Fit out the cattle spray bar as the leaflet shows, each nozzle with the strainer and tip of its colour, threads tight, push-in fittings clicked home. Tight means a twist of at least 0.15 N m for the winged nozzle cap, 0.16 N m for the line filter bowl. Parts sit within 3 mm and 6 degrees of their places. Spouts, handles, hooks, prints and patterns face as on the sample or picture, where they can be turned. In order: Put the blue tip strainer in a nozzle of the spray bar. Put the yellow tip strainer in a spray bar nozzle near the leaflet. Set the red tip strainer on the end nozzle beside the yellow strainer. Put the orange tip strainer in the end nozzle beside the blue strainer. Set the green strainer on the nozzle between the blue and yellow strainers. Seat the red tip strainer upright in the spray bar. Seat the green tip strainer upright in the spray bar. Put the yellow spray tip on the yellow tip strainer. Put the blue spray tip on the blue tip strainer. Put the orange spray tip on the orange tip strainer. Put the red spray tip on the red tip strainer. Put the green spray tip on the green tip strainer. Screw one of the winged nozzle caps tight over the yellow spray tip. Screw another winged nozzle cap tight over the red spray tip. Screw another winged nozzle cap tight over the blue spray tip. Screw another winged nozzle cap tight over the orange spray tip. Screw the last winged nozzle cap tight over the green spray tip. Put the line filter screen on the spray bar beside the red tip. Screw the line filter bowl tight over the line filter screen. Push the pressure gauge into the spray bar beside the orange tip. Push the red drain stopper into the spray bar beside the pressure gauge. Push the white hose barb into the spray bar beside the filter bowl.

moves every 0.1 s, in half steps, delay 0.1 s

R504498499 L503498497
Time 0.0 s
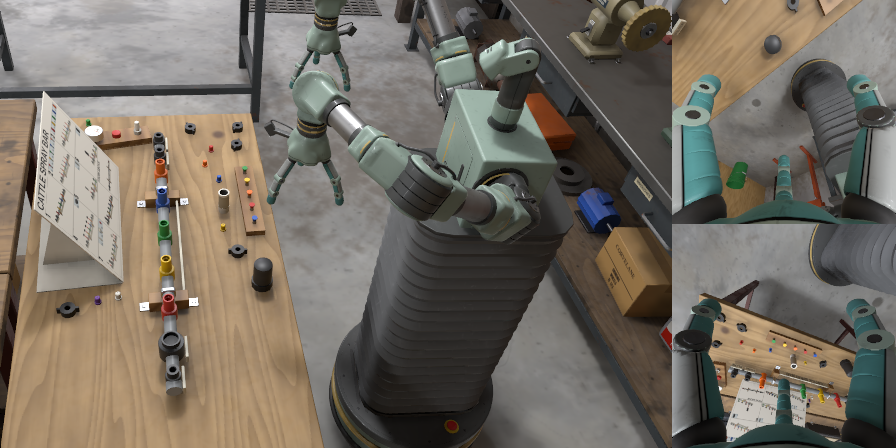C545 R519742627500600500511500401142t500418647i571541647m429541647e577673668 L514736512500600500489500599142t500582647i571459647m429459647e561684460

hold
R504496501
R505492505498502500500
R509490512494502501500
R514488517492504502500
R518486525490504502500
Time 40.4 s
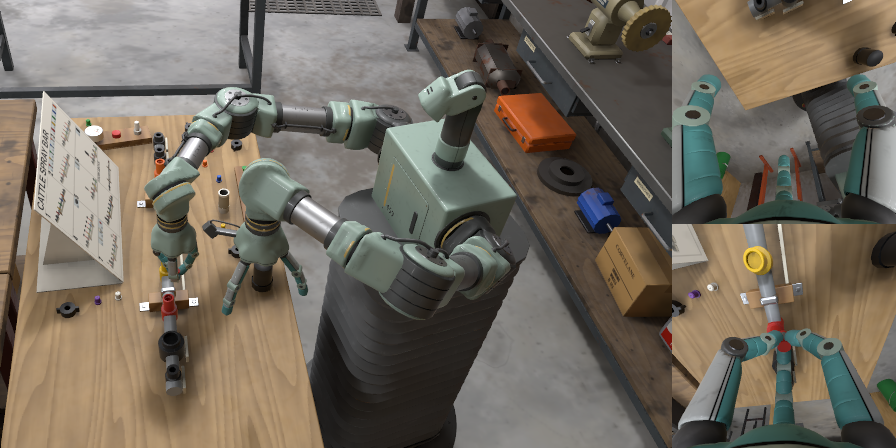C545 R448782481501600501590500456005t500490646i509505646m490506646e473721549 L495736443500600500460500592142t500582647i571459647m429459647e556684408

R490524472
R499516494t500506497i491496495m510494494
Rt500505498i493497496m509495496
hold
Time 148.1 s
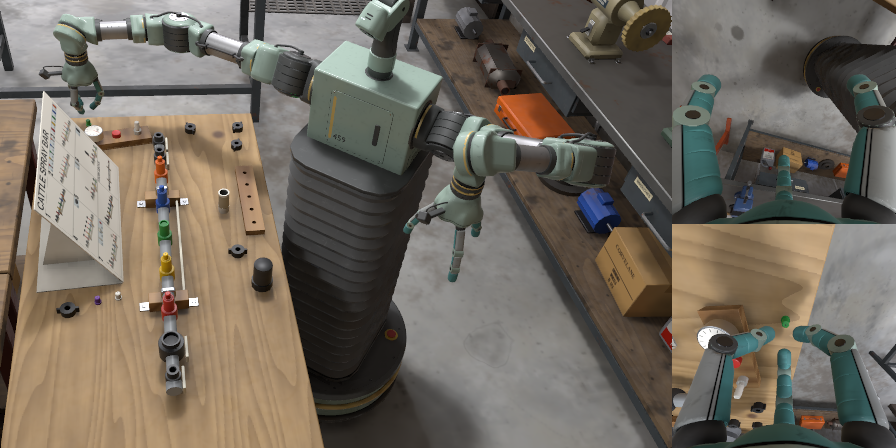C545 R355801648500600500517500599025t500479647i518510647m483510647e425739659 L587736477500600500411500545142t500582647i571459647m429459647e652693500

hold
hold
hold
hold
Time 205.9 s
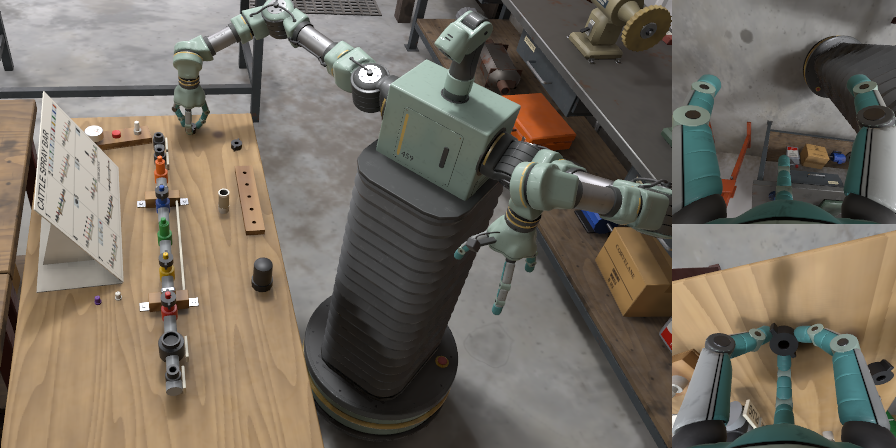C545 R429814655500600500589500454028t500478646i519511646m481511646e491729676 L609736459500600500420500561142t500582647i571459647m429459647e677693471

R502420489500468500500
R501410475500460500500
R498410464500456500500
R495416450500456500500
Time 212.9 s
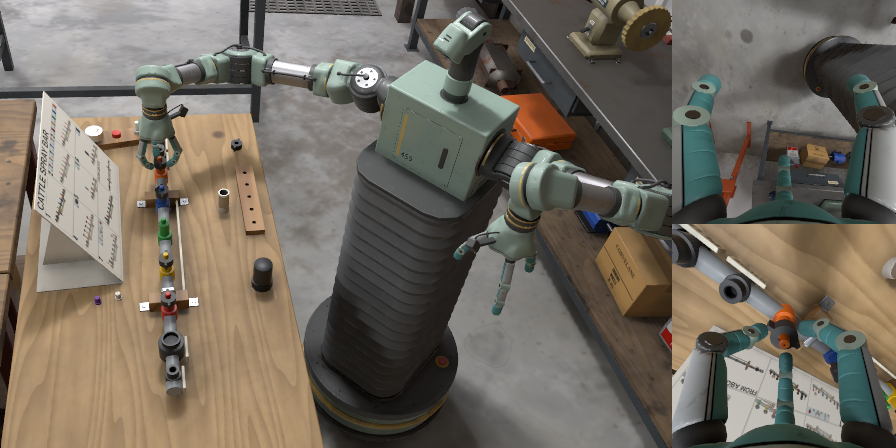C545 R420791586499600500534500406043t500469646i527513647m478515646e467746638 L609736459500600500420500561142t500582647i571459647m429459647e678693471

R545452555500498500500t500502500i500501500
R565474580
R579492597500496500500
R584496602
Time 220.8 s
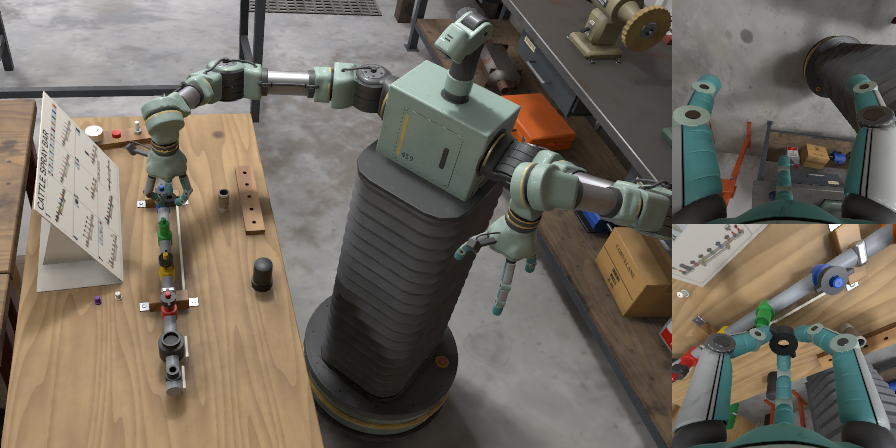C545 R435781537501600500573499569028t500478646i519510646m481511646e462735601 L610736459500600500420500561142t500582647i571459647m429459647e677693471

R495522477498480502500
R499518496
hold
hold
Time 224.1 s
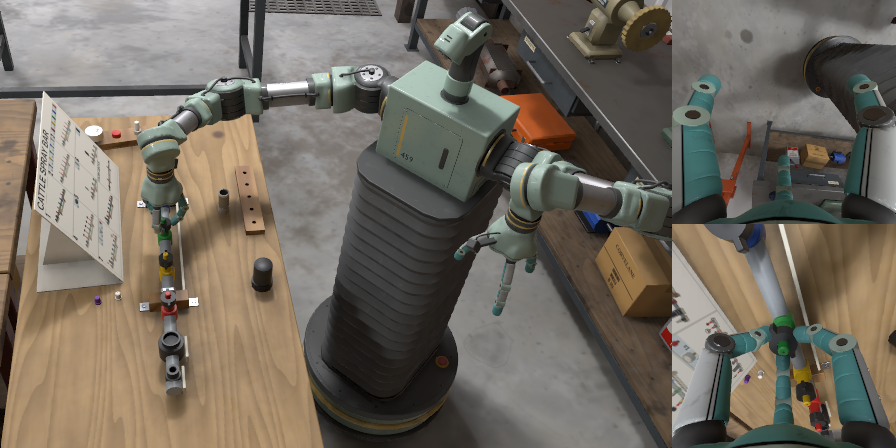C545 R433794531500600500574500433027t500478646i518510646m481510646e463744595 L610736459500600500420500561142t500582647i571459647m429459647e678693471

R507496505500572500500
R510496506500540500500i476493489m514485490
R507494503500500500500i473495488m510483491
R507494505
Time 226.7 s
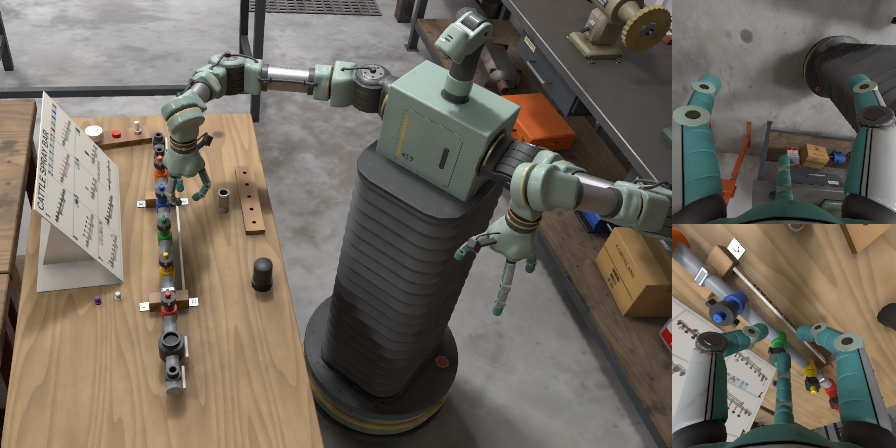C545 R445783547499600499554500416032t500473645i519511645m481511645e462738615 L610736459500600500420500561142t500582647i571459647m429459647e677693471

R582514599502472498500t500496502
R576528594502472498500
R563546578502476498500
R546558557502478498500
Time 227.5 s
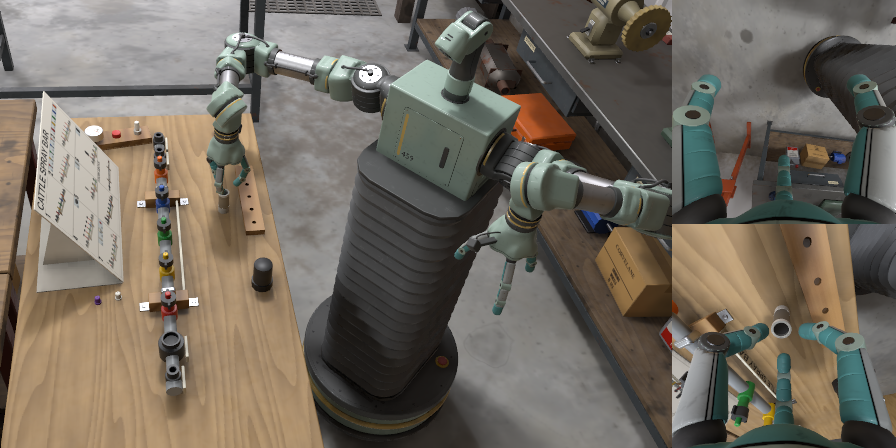C545 R465795572499600500575500434040t500472647i524514647m476514647e468740643 L610736459500600500420500561142t500582647i571459647m429459647e677693471

hold
hold
hold
R496512501
R494526501i499499500m501500500
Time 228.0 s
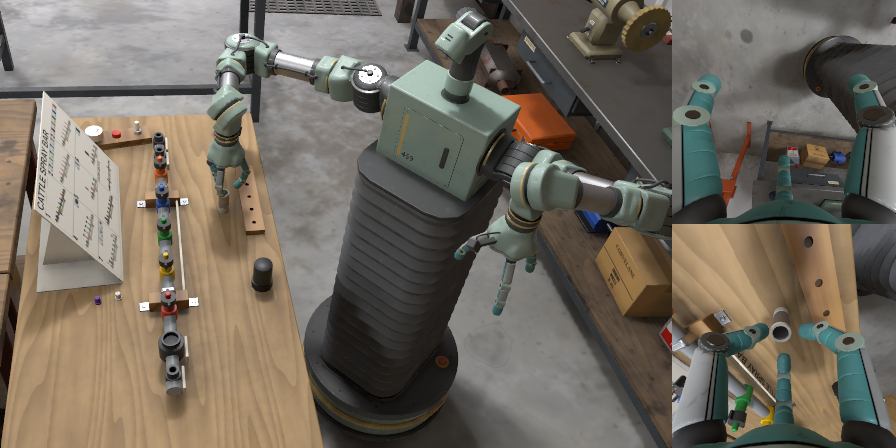C545 R465796572500600500575500434040t500472647i524514647m476514647e468740643 L610736459500600500420500561142t500582647i571459647m429459647e677693471

R494538501t500504499i495497498m505497498
R498538502t500502500i498499500m502499500
R500526502t500503499i496498499m504498499
Rt500499501i501501501m499501501
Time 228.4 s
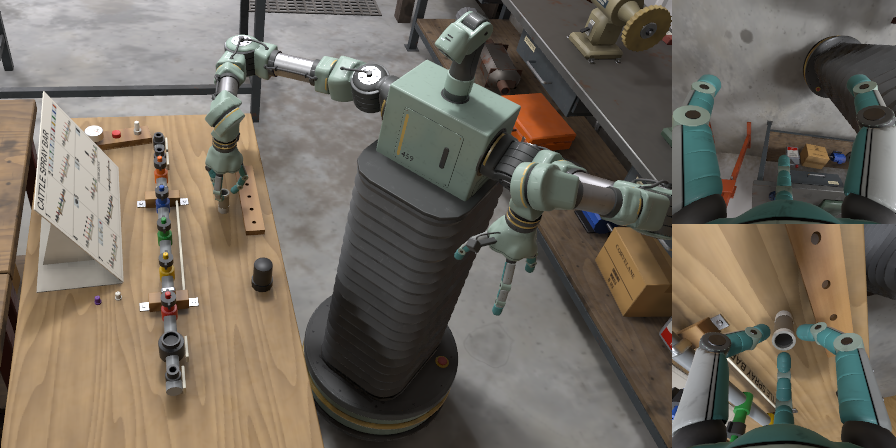C545 R464802572500600500575500434034t500474646i522512646m479512646e468742643 L610736459500600500420500561142t500582647i571459647m429459647e677693471

R502500502500500500500t500500501
R502498502t500503501i497498501m502499501
Rt500506500m504498500
Rt500506500i495497500m504497500
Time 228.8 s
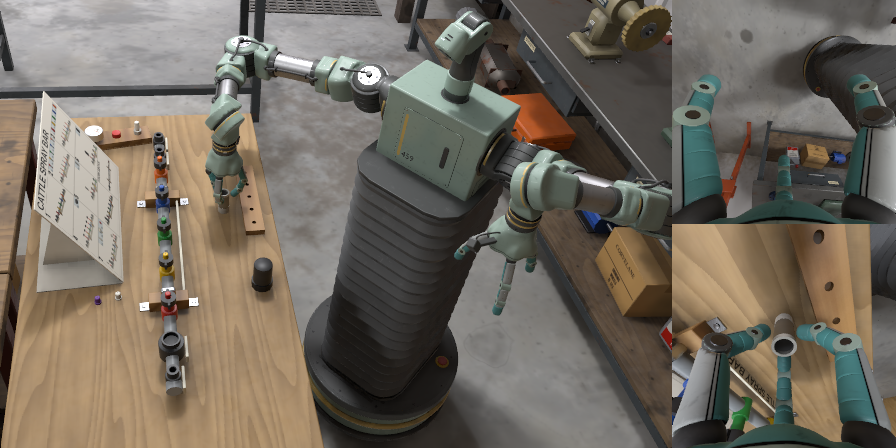C545 R464804573500600500575500434034t500475647i522513647m479513647e469742643 L610736459500600500420500561142t500582647i571459647m429459647e677693471

Rt500506500i494497500m504497500
Rt500506499i494497499m504497500
Rt500503498i496498498m503498498
Rt500506497i493495496m508496496
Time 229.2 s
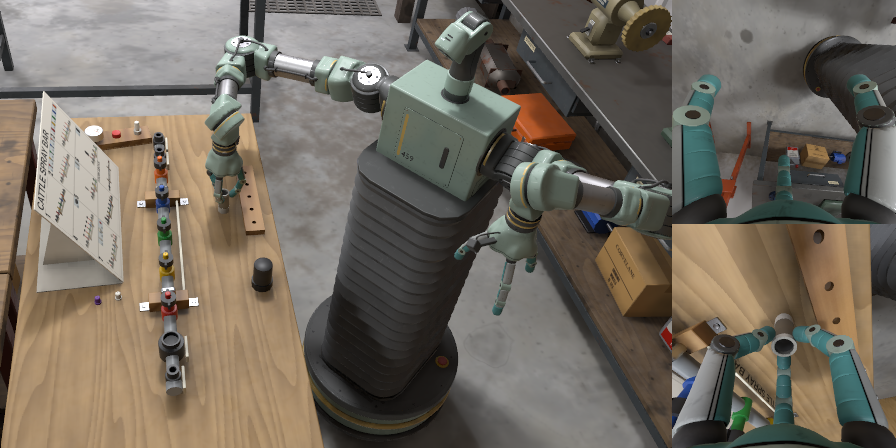C545 R464804572500600500575500434024t500480648i517510648m482510647e468742643 L610736459500600500420500561142t500582647i571459647m429459647e677693471

Rt500509495i489492493m512494493
R502494502t500509496m512494494
R502478500500498500500i489493494
R502454498500494500500
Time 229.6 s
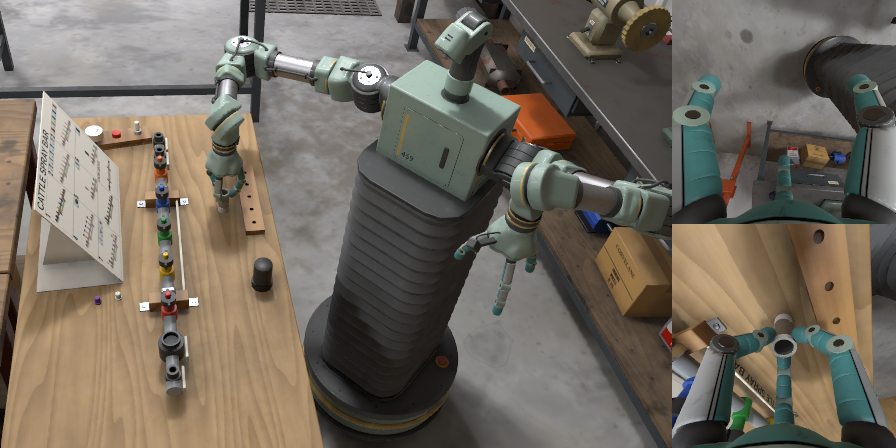C545 R464804573500600500575500434022t500481646i516509647m483510646e468742643 L610736459500600500420500561142t500582647i571459647m429459647e677693471

R502422483500488500500
R505398466500484500500
R506392437500480500500
R509400414500478500500
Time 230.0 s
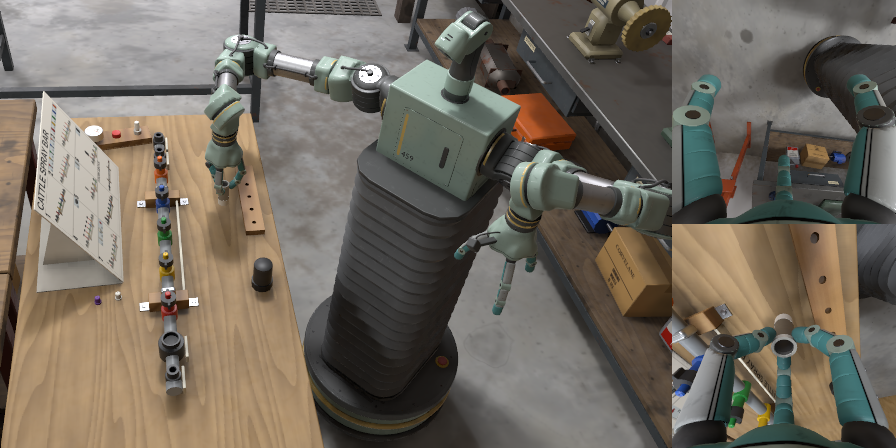C545 R464793570500600500579500439022t500481646i516509647m483510646e467740640 L610736459500600500420500561142t500582647i571459647m429459647e677693471

R509418393500478500500
R511434383500478500500
R511452375500478500500
R512462370500478500500
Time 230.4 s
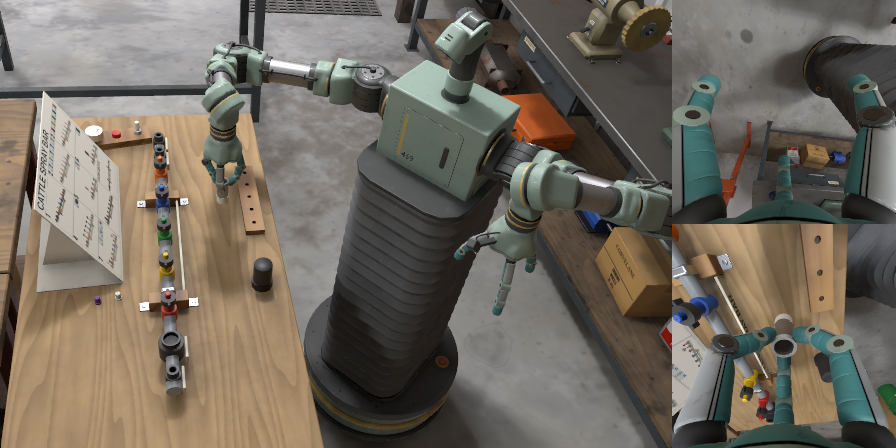C545 R465778553500600500586500450022t500481646i516509647m483510646e462736621 L610736459500600500420500561142t500582647i571459647m429459647e677693471

R511472368500478500500
R511480366500478500500
R513486366498476500500
R513492366498476500500
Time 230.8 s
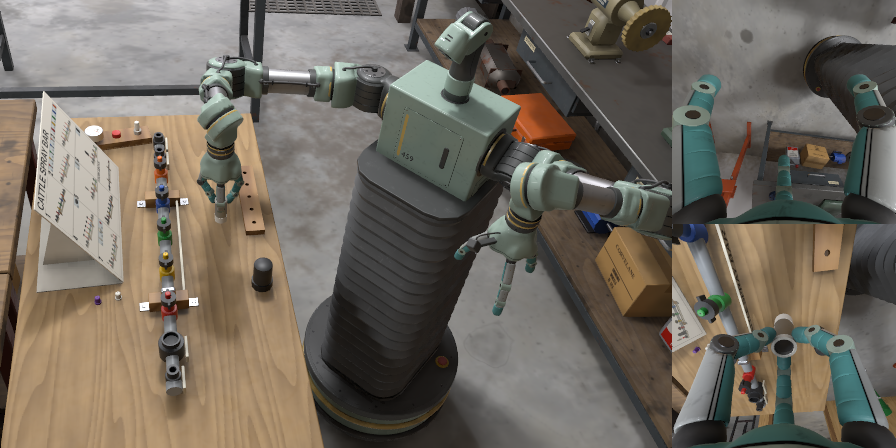C545 R467772529501600501592500462022t500481646i516509647m483510646e463731597 L610736459500600500420500561142t500582647i571459647m429459647e677693471

R511494366498478502500
R511496368498478502500
R511498375498480502500
R510500387498482500500
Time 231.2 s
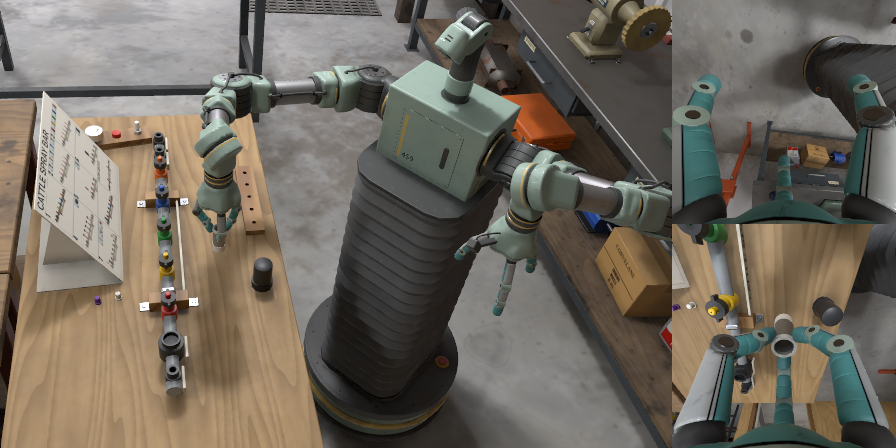C545 R469772505501600501597500475022t500481646i516509647m483510646e469728574 L610736459500600500420500561142t500582647i571459647m429459647e677693471

R507508421498486500500
R504514454498490500500
R500512484
hold
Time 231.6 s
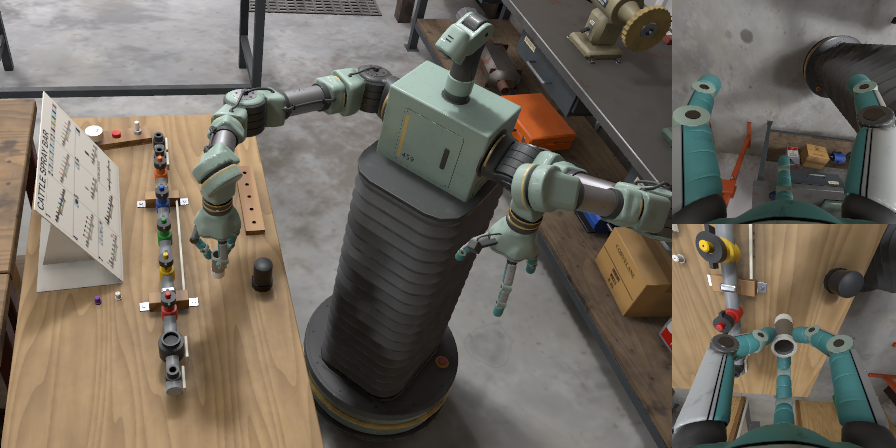C545 R471773488501600501599500485022t500481646i516509647m483510646e478726558 L610736459500600500420500561142t500582647i571459647m429459647e678693471

R499500504
hold
hold
hold
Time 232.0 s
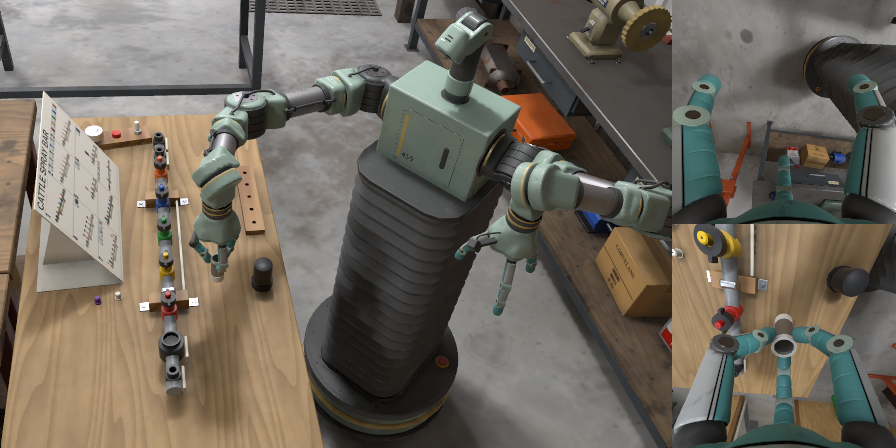C545 R471774488500600500599500486022t500481646i516509647m483510646e478727557 L610736459500600500420500561142t500582647i571459647m429459647e678693471

hold
R499498504
hold
hold
R499498506 B503498502
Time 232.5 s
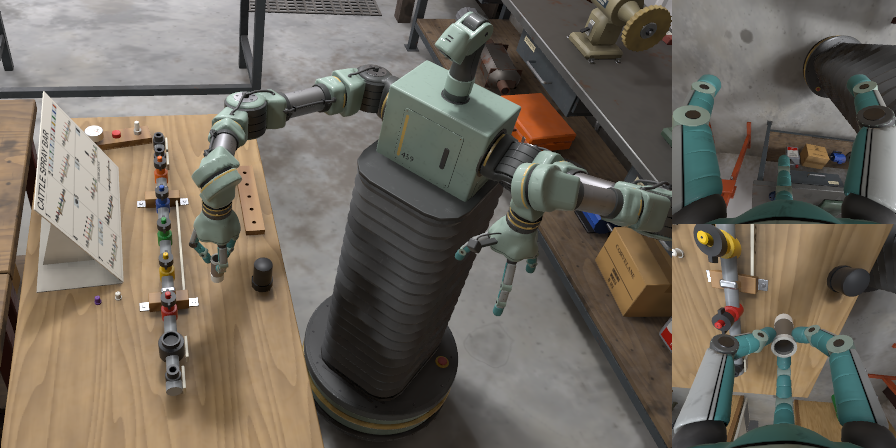C545 R471774488500600500599500485022t500481646i516509647m483510646e478727557 L610736459500600500420500561142t500582647i571459647m429459647e678693471

B511492508
B522484517
R492504500 B532477525
B540472531
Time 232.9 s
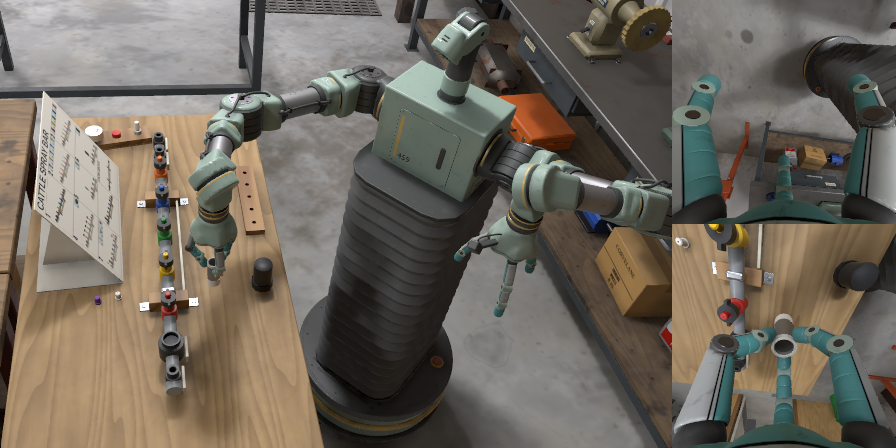C545 R468773482500600500599500489022t500481646i516509647m483510646e474727553 L609736458499600500418500558142t500582647i571459647m429459647e675693471

B545469533
B545468534
B541471531
B534476526
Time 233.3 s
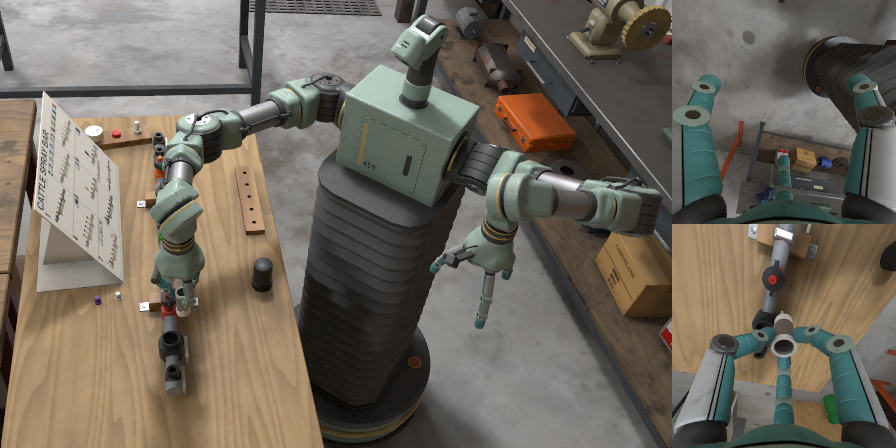C545 R455775461501600501600499498022t500481646i516509647m483510646e457727533 L596736450500600500413500550142t500582647i571459647m429459647e664693471

B524483519
B512491510
hold
hold
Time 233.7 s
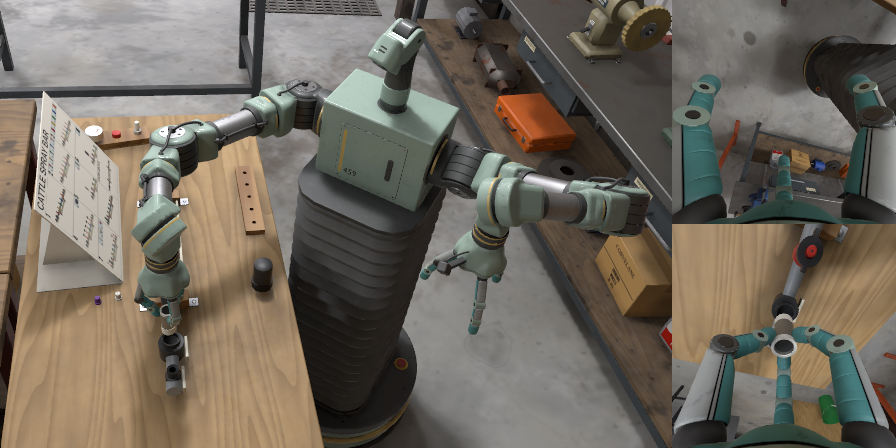C545 R450775451501600501600499503022t500481646i516509647m483510646e446727522 L593736447500600500411500546142t500582647i571459647m429459647e659693472

hold
hold
hold
hold
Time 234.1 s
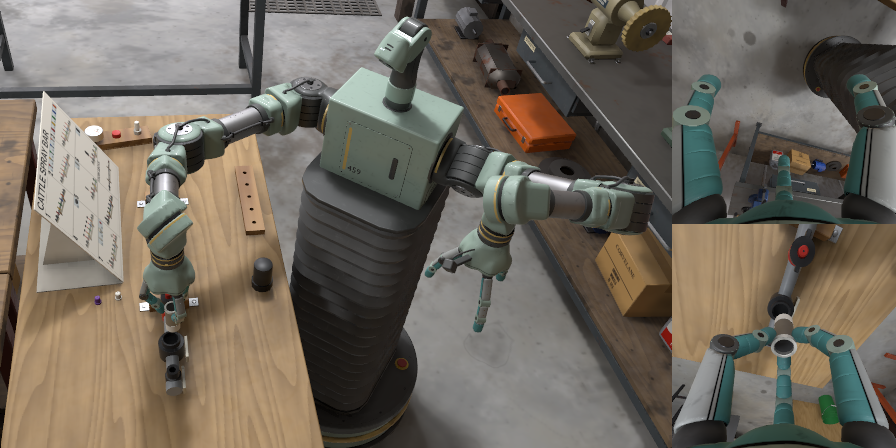C545 R452774452500600500600500503022t500481646i516509647m483510646e447727521 L595736448500600500411500546142t500582647i571459647m429459647e659693471

hold
hold
hold
hold
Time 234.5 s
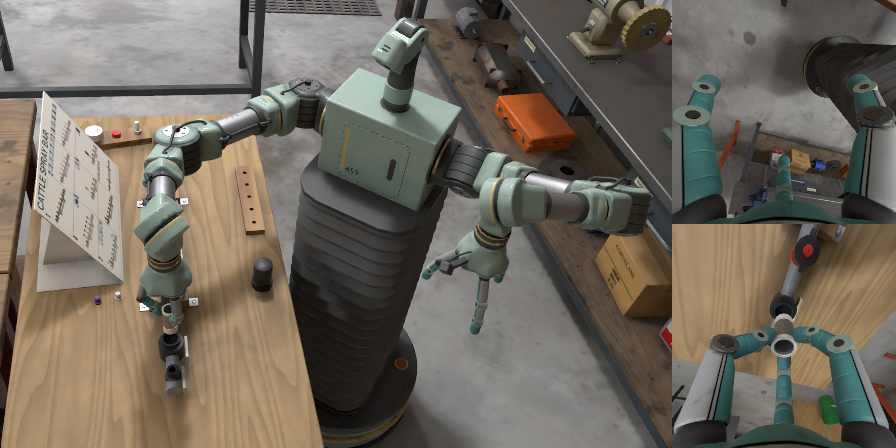C545 R451774452500600500600500503022t500481646i516509647m483510646e447727521 L594736448500600500411500546142t500582647i571459647m429459647e658693471

hold
R498502502
R498514502
R498526502
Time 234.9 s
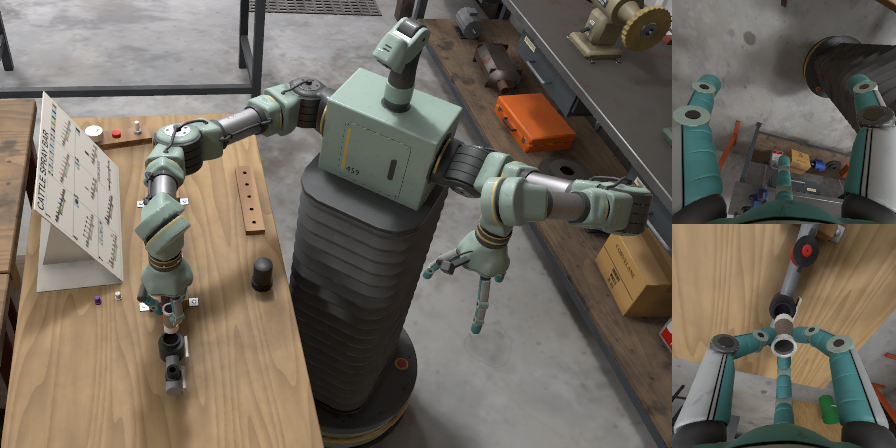C545 R452774452500600500600500503022t500481646i516509647m483510646e447727521 L594736448500600500411500546142t500582647i571459647m429459647e658693471

R499534504
R499530504498500500500
R499520504
hold
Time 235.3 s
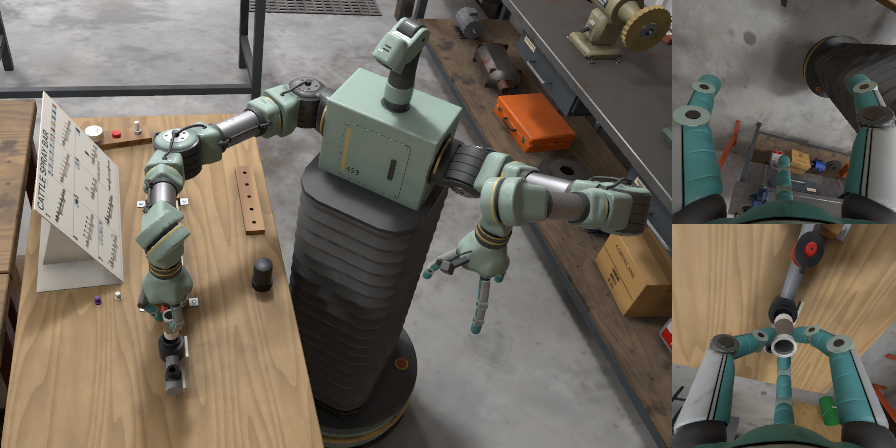C545 R451780452500600500600500503022t500481646i516509647m483510646e446730522 L594736448500600500411500546142t500582647i571459647m429459647e658693471

R500500502
hold
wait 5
R499504504
R499512506
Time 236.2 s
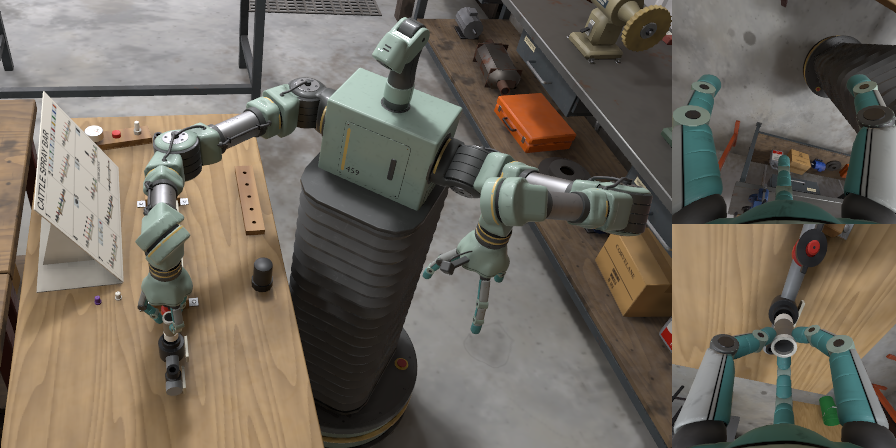C545 R451781451500600500600500503022t500481646i516509647m483510646e446731522 L594736448500600500411500546142t500582647i571459647m429459647e658693471

R499520506
R499522504m511495495
R499520504
R498518502
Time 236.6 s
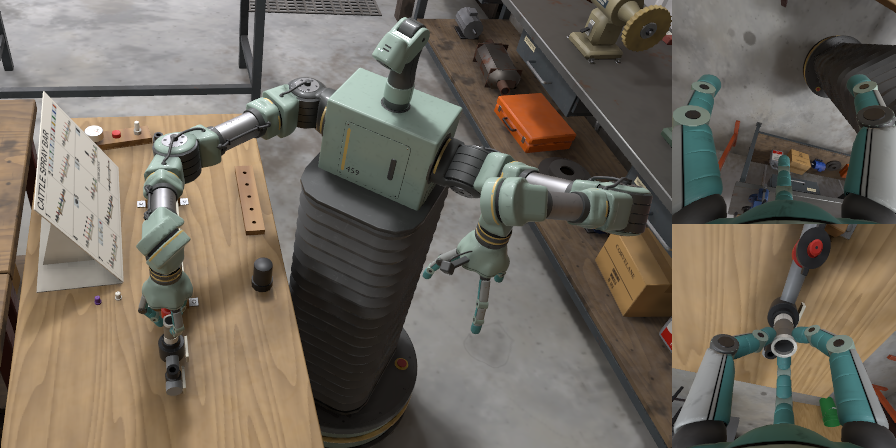C545 R451785452500600500600500503022t500481646i516509647m483510646e446734522 L594736448500600500411500546142t500582647i571459647m429459647e658693471

R501510504
R501504504
hold
hold
Rt500504499i495497498m506498498
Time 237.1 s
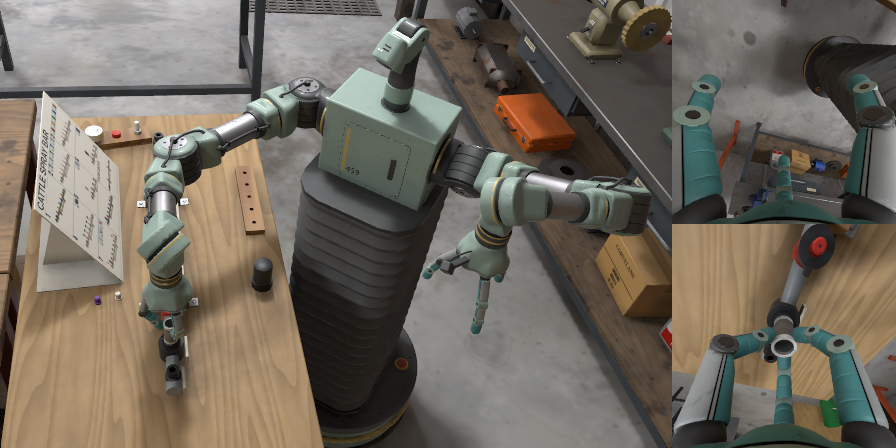C545 R451787452500600500600500503022t500481646i516509647m483510646e446735522 L594736448500600500411500546142t500582647i571459647m429459647e658693471

Rt500499500i499500500m501500500
Rt500498500i501501500m499501500
Rt500497500i502501500m498501500
Rt500497500i503502500m497502500
hold
R500496502i502501500m499501500
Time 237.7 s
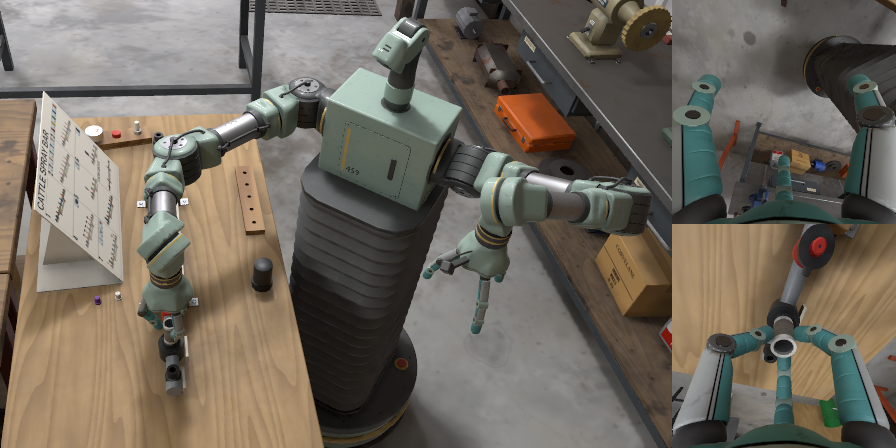C545 R451787452500600500600500503028t500478647i519511647m481511646e446735522 L594736448500600500411500546142t500582647i571459647m429459647e658693471

R501492504t500497500i504502500m498501500
R499478504t500488500i510506500m490505500
R502464508500498500500t500488500i511506500m489506500
R513454522500486500500
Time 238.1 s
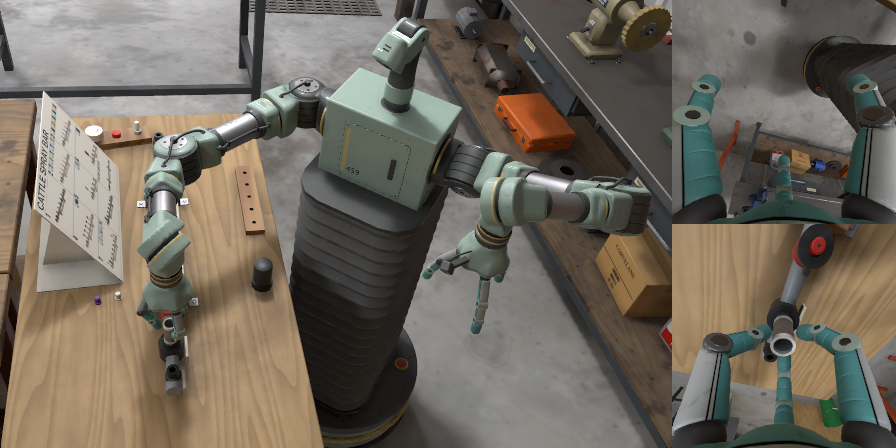C545 R451786452500600500600500503037t500473647i523513647m477513646e446735522 L594736448500600500411500546142t500582647i571459647m429459647e658693471

R527454539500472500500t500496500
R543468562500462500500
R552484578500456500500
R559494587500454500500
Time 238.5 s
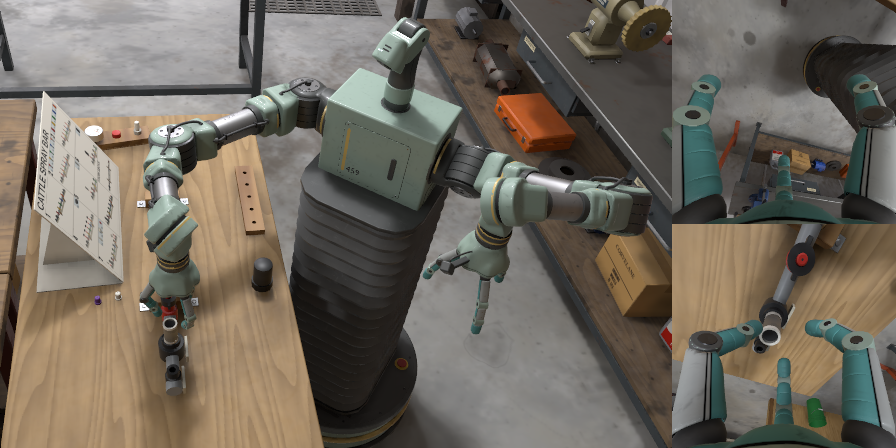C545 R455779457500600500599500516056t500464647i531518647m469518646e442730526 L594736448500600500411500546142t500582647i571459647m429459647e659693471

R561498589500454500500
R562498586502456498500
R562498586502456498500
R562498586502454500500e482510529
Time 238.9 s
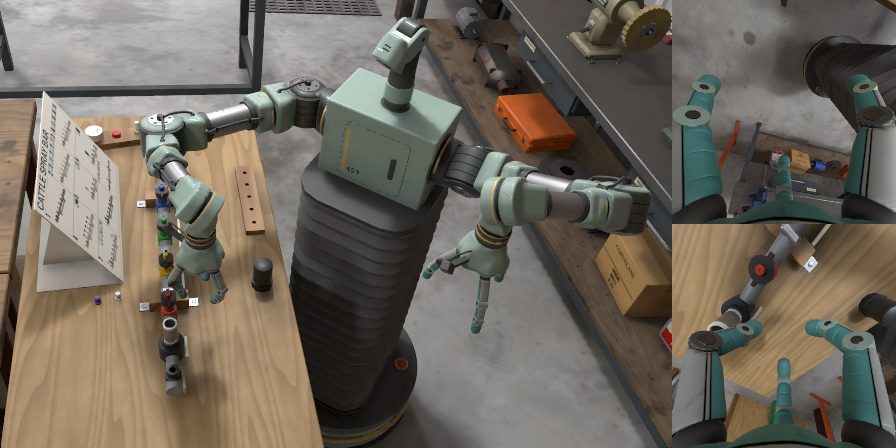C545 R466778472499600499590501543057t500464647i531518647m468518646e436731535 L594736448500600500411500546142t500582647i571459647m429459647e658693471

R562500586502454500500e485512524
R560504587502454500500
R560504587502454500500
R560510587500454500500
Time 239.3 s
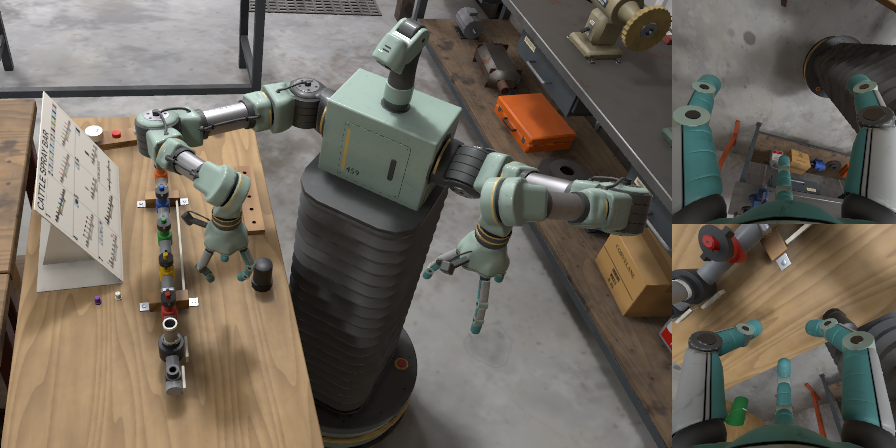C545 R477779487500600500575500566057t500464647i531518647m468518646e433732540 L594736448500600500411500546142t500582647i571459647m429459647e658693471

R562514584500454498500
R560522583502454498500
R557532580502456500500
R548546569502456500500
